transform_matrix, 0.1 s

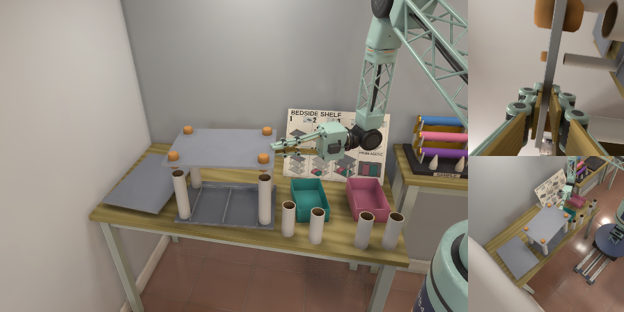R 521 -484 275, 91 41 0, 0 1 -100, 10. Base. Camera 418 496 876, 22 -82 -54, -97 -23 -5
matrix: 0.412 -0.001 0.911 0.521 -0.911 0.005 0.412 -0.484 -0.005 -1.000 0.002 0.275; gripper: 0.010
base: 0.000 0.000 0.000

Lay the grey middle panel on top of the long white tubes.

matrix: 0.405 0.015 0.914 0.516 -0.914 0.001 0.405 -0.487 0.005 -1.000 0.014 0.258; gripper: 0.000
